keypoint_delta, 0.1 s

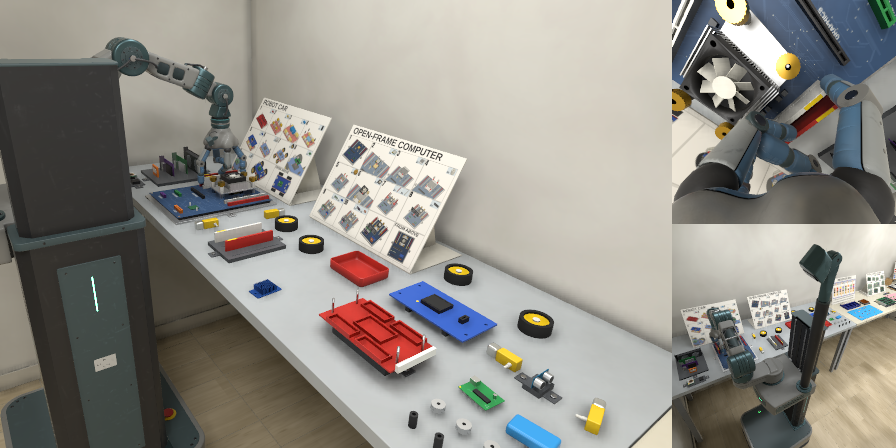R -352 504 1587, 0 100 0, -60 0 80, 0, tips 0 10 144, 74 0 161, 0 -21 99, -73 0 161. Base. Camera 558, 2 39 92, 100 -5 0

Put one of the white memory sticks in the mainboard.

R500505499500499500500499500t500505498i480500502m500497500r519500501 B500500500
